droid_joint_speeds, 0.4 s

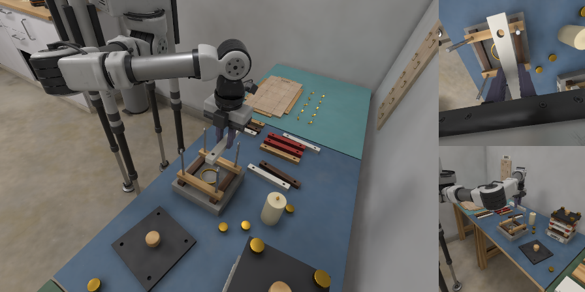R joints 61 98 -79 113 -78 97 -55, 681 -30 216, 0 0 -100, 95 31 0, 21. Torso joints 653. Base. Camera 985 -347 613, -52 51 -69, 66 75 6

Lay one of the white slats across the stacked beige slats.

[-0.09, -0.01, -0.05, -0.17, -0.05, -0.01, -0.08, 0.88, 0.000, 0.000, 0.000, 0.000]
